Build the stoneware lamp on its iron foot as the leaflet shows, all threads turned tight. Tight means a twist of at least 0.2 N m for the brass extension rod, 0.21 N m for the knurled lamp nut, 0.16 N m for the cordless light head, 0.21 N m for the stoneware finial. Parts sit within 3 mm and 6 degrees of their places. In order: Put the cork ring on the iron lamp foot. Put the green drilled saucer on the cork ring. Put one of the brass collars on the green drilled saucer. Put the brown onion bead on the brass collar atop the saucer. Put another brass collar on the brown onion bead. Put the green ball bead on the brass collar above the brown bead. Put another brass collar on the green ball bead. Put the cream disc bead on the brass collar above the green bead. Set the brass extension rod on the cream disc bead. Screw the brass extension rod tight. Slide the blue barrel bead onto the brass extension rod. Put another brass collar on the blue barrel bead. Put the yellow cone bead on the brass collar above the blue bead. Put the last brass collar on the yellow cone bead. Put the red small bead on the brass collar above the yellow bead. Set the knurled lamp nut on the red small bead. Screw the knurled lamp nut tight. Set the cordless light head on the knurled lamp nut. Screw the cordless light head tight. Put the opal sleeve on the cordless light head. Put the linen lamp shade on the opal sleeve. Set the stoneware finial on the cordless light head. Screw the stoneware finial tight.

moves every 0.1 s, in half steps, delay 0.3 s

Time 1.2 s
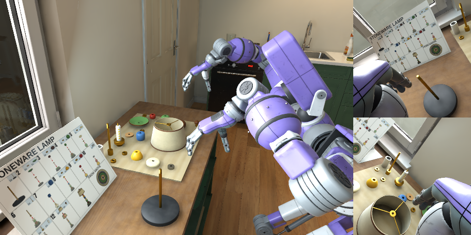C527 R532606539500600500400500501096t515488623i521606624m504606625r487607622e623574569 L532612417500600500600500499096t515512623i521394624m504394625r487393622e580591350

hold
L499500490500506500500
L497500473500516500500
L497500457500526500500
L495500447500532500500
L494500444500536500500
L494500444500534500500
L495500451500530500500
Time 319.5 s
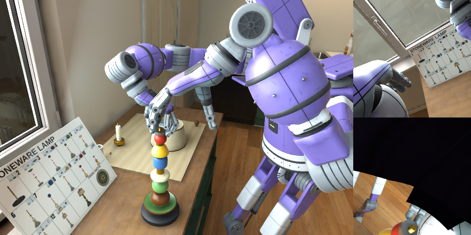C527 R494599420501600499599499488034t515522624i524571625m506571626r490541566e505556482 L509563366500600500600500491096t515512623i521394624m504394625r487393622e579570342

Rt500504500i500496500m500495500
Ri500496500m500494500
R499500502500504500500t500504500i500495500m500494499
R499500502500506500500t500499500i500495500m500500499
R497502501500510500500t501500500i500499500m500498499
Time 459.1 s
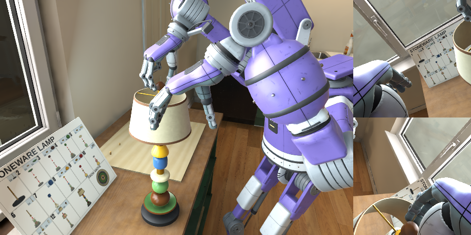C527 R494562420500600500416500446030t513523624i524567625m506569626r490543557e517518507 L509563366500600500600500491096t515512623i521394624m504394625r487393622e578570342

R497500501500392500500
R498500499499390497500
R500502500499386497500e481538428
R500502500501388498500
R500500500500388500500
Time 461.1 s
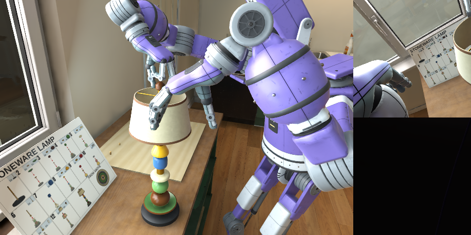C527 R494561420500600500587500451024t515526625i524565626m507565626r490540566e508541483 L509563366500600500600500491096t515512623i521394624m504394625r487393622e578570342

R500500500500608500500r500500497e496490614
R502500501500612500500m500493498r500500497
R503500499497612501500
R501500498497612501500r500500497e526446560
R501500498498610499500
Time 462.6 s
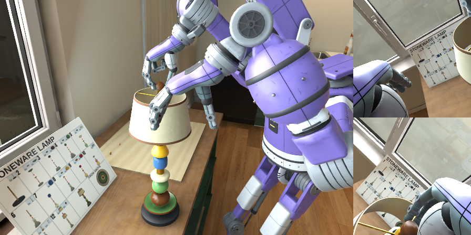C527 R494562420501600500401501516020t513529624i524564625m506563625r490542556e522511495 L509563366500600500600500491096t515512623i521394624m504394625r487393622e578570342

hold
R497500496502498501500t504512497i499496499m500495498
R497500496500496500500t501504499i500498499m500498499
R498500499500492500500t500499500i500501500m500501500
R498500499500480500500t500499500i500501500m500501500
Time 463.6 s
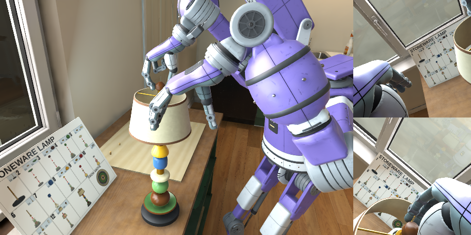C527 R493562419500600500400500506025t513526624i524566625m506566626r489543555e523511492 L509563366500600500600500491096t515512623i521394624m504394625r487393622e578570342

R500500500498390499500i500501500m500501500r501498506
R499502502498390499500t501500500r501497506
R499500502498392499500t501500500i500501501r500499506e469564510
R497500501501392498500i500501501r500500505
R498500499501390498500
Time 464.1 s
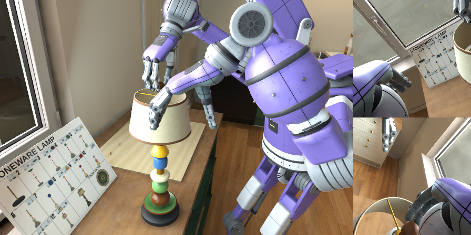C527 R494562420500600501445500416030t514524624i524568625m506569626r490541560e513524513 L509563366500600500600500491096t515512623i521394624m504394625r487393622e578570342

R500502500499386497500
R500502500499386497500e490526407
R501502498501388498500
R501500498500394500500
R503502499501428498500
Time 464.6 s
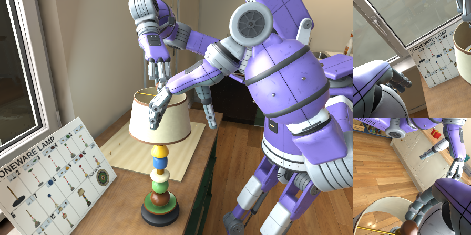C527 R493562421500600500545500411030t514524624i524569626m506569625r490540566e506540506 L509563366500600500600500491096t515512623i521394624m504394625r487393622e578570342

R504500500503474499500
hold
hold
Rt501502500i500496500m500497500
R499500497502502501500t501504500i500494500m500495500
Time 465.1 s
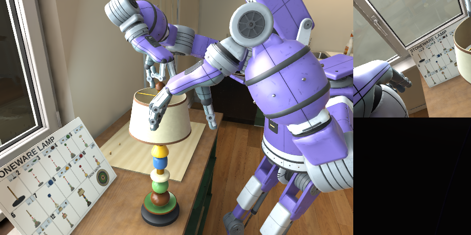C527 R493562420500600499589499454030t514524624i524569626m506569625r490540566e508541483 L509563366500600500600500491096t515512623i521394624m504394625r487393622e578570342

R501500498500504500500i500494500m500495500
R500500500500506500500t500504501m500495500
R499500502500510500500t500499500i500499499m500494499
R499502502500520500500t500503499i499496499m500498499
R497502501500556500500t501509497i499493498m500496497r500500498e485502567
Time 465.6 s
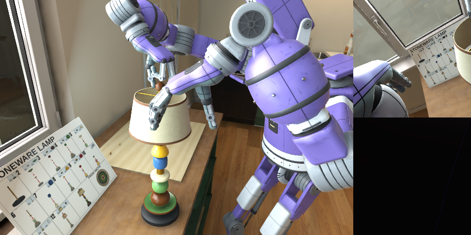C527 R494562420500600500588500452023t515526624i524564626m506565626r490540566e508541483 L509563366500600500600500491096t515512623i521394624m504394625r487393622e578570342

R497500501500592500500t502515496i499492498m500494497r500500497
R499500502500608500500e498486611
R500500500498610499500i498492498r500500497
R500500500497614501500m500494498r500500497
R500500500497610501500e528442557
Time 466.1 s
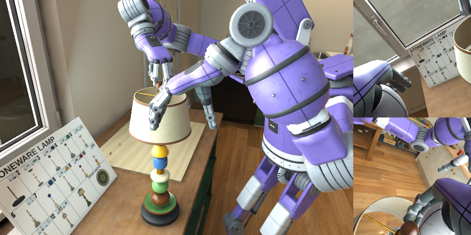C527 R493562420500600501554501416020t514528624i525563626m506563625r490540563e505541497 L509563366500600500600500491096t515512623i521394624m504394625r487393622e578570342

R500500500498610499500r500501497
R501500498498606499500
R501500498499608502500
R501500498502610501500t504513497r500501498e539428446
R499500497500610500500
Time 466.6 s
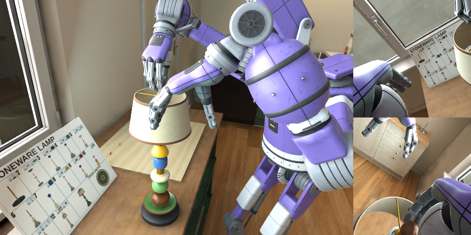C527 R494562420501600501453501412020t514528624i524563626m506563625r490541559e511529515 L509563366500600500600500491096t515512623i521394624m504394625r487393622e578570342

R499500497501610503500e541448410
R498500499501612503500r500501499e530472400
R499500497502608501500
R499500497502568501500
R501500498502526501500t505514496
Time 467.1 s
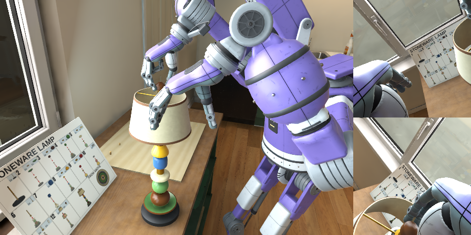C527 R493562420501600500400501496020t514528624i524563626m506563625r490542557e521512500 L509563366500600500600500491096t515512623i521394624m504394625r487393622e578570342

hold
hold
R499500497500498500500t504511497i499494498m500496498
R499500497500496500500t501504499i500498499m500498499
R499500497500492500500t500499500i500501500m500501500
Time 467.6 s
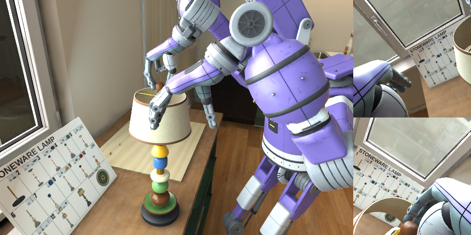C527 R493562420500600500407500537020t515528624i524563626m506563625r490543556e524511486 L509563366500600500600500491096t515512623i521394624m504394625r487393622e578570342

R499500497500480500500t500499500i500501500
R499500497500444500500t500498500i500502500m500502500
R501502498500408500500t500498500i500502500m500502500
R502500501500394500500t500497500i500504500m500503500
R501500503498390499500m500503500e466546591
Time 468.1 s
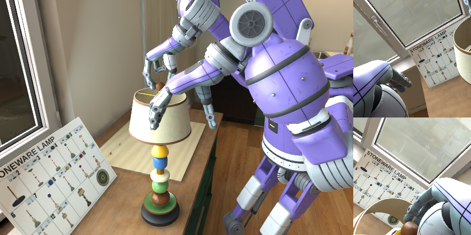C527 R493562420500600500403500523024t514526624i524564626m506565625r490543556e523511488 L509563366500600500600500491096t515512623i521394624m504394625r487393622e578570342

R501500503498388499500t501500500i500504500r500499502
R500500500500388500500i500502500r500499505
R499502502500390500500m500501500r500499505
R499500502499394497500r500499505e472562509
R499500502499390497500r500499505
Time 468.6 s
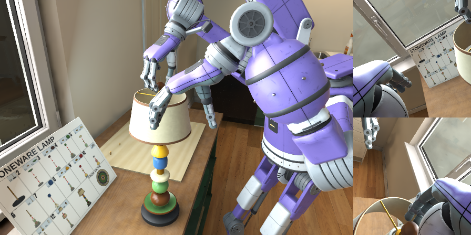C527 R494562420500600501430500429031t515523624i524569626m506569625r490543557e514521511 L509563366500600500600500491096t515512623i521394624m504394625r487393622e578570342

R498500499499392497500r500499504
R498500499501390498500
R500504500501386498500e491526406
R501502498501386498500
R501500498500394500500
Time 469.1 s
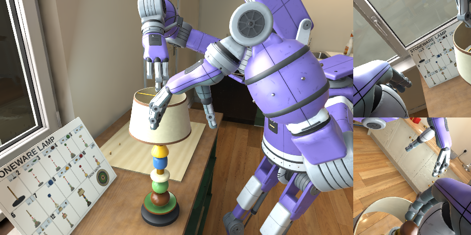C527 R493562420500600500524500403031t515524624i524570626m506569625r490541565e506539510 L509563366500600500600500491096t515512623i521394624m504394625r487393622e578570342

R503502499501430498500
R504500500
hold
R501500503502500501500
Rt500502500i500497500m500498500
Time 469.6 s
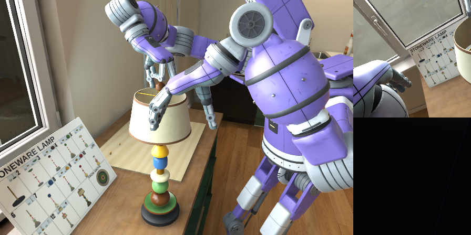C527 R493562420501600499589499454031t515524624i524570626m506569625r490541566e507542484 L509563366500600500600500491096t515512623i521394624m504394625r487393622e578570342

Rt500504500i500494500m500495500
Rt500504500i500494500m500495500
R500500500500504500500t500504500i500494500m500495500
R500500500500506500500t500499500i499498500m500499500
R499500502500508500500t500505499i499496499m500498499
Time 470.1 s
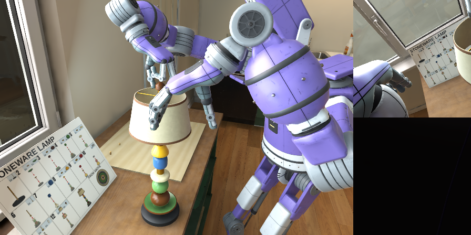C527 R494562420500600500589500454025t515526624i524566626m506566625r490541566e508542483 L509563366500600500600500491096t515512623i521394624m504394625r487393622e578570342

R499500502500518500500t501511497i499494498m500495498r500500497e494496524
R497500501500552500500t502515496i499493497m500494497
R498500499500590500500r500500497
R500500500500606500500i498492498m499493498r500500497e496490610
R500498500500610500500t501513497
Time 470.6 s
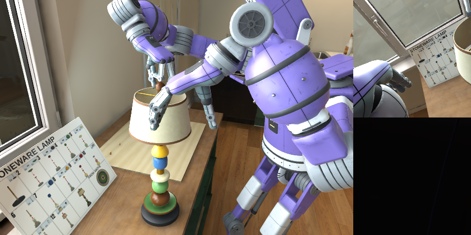C527 R494562420500600500581500442021t515528624i524563626m507564625r490541564e507542486 L509563366500600500600500491096t515512623i521394624m504394625r487393622e578570342

R500500500497612501500i499491498r500500497
R500500500497612501500m500493497r500501497e525450562
R500500500498612499500
R498500499498610499500
R498500499499612502500t503514496r500501498e536426477
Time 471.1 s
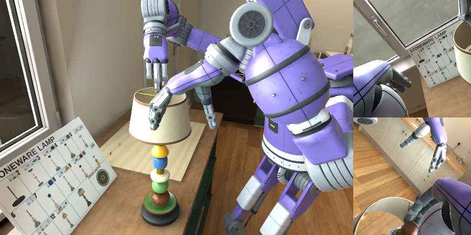C527 R494562420500600501494501400020t515528624i524563626m506564625r490541559e507537511 L509563366500600500600500491096t515512623i521394624m504394625r487393622e578570342

R498500499501612503500
R498500499502610501500e536438426
R498500499500610500500
R498500499501612503500e537462401
R498500499502608501500
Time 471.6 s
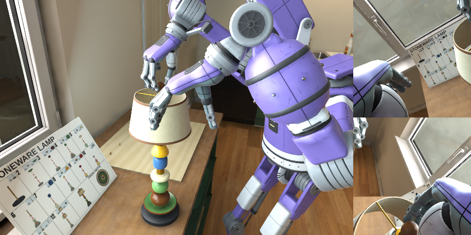C527 R494562420501600500411501455020t515528624i525562626m506564625r490543556e516519509 L509563366500600500600500491096t515512623i521394624m504394625r487393622e578570342

R501500498502570501500
R500500500502526501500
hold
hold
Rt503512497i498494498m500495498
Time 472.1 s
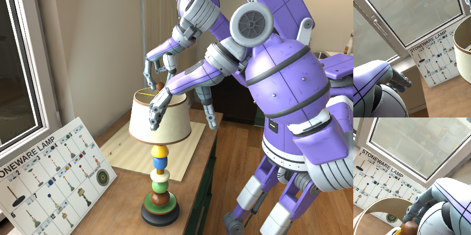C527 R493562420500600500407500536020t514528624i525562626m506564625r490543556e524511487 L509563366500600500600500491096t515512623i521394624m504394625r487393622e578570342

R498500499500496500500t501504499i499498499m500498499
R500500500500490500500t500499500i500501500m500501500
R500500500500480500500t500499500
R500500500500446500500t500499500i500502500m500502500e489502549
R500502500500410500500t500498500i500502500m500503500
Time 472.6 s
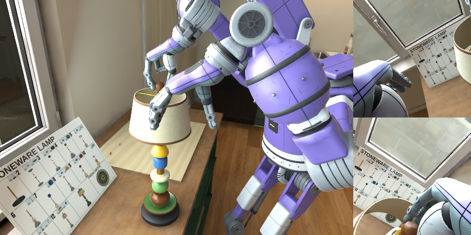C527 R493562420500600500406500534022t514527624i524563626m506564625r490543556e524511487 L509563366500600500600500491096t515512623i521394624m504394625r487393622e578570342

R502500501500392500500t500497500i500503500m500504500e467532596
R501498503500388500500m500502500
R502500501498386499500t500499500i500504500m500501500r500499503e465558584
R500500500498390499500t500501500r500499505
R500500500498392499500r500499505
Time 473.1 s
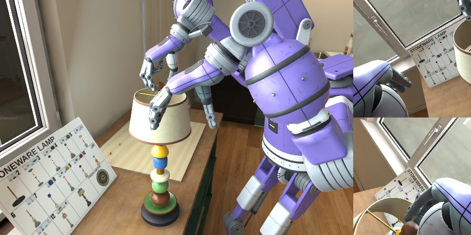C527 R494562420500600501406500465029t515524624i524566626m506568625r490543556e519515502 L509563366500600500600500491096t515512623i521394624m504394625r487393622e578570342

R499502502499394497500r500499506
R497500501499390497500m500501500r500499505
R498500499498388499500e473554453
R500500500500386500500
R500500500500388500500
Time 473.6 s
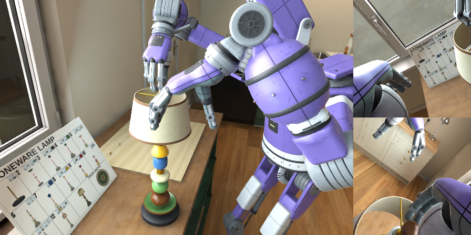C527 R494562420500600501482501402030t515524624i524570626m506569625r490541563e509532515 L509563366500600500600500491096t515512623i521394624m504394625r487393622e578570342

R501500498501388498500e505508388
R501500498501392498500i499500500
R503498499501428498500
hold
R501500503502496501500
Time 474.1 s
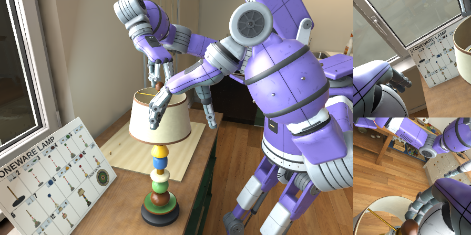C527 R493562421499600499577500436030t515524624i524570626m506570625r490540566e506542494 L509563366500600500600500491096t515512623i521394624m504394625r487393622e578570342

hold
hold
hold
hold
Rt500505500i500494500m500495500
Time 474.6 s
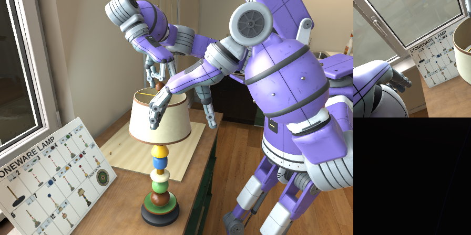C527 R493562421500600499589500454030t515524624i523570626m506570625r490540566e508541483 L509563366500600500600500491096t515512623i521394624m504394625r487393622e578570342

R500500500500502500500
R501500498500504500500i500494500m500495500
R500500500500506500500t501500500i500498500m500499500
R500500500500510500500t501506499i500496499m500498499
R500500500500520500500t501512497i499494498m500496498r500500497
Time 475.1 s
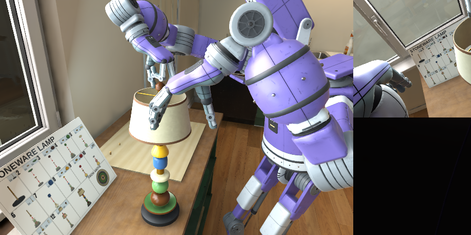C527 R494562420500600500588500453023t515527624i523565626m506566625r490540566e508541483 L509563366500600500600500491096t515512623i521394624m504394625r487393622e578570342

R500500500500556500500t501515496i499493498m500494498e487498568
R500500500500592500500t502514496r500500497
R500500500500606500500t502515496i499492498m500494498r500500497
R500500500498610499500e508476596
R501500498498610499500r500500497
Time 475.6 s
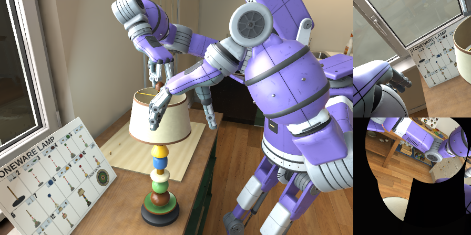C527 R494562420499600501569501427021t514529624i524564626m506565625r490540563e506541492 L509563366500600500600500491096t515512623i521394624m504394625r487393622e578570342

R501500498497610501500
R501500498499610502500m499494498r500501497
R499500497500608500500e535428499
R499500497498608499500
R498500499499608502500t504515496r500501499
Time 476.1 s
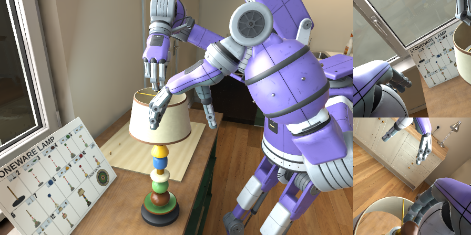C527 R494562420500600501472501404020t514529624i524563626m507565625r490541559e509533514 L509563366500600500600500491096t515512623i521394624m504394625r487393622e578570342

R498500499502612501500e539436426
R498500499502612501500
R498500499502614501500
R498500499502608501500e535478396
R498500499502572501500
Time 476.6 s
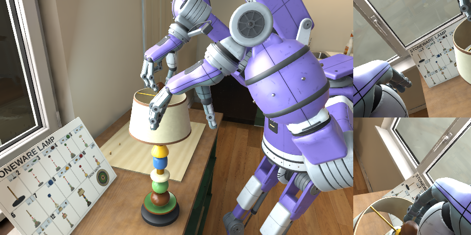C527 R494562420501600500403501474020t514529624i524563626m506564625r490542557e518515505 L509563366500600500600500491096t515512623i521394624m504394625r487393622e578570342

hold
hold
hold
Rt503512497i499494498m500496499r500501499
R498500499502496501500t501505499i499498499m500498499
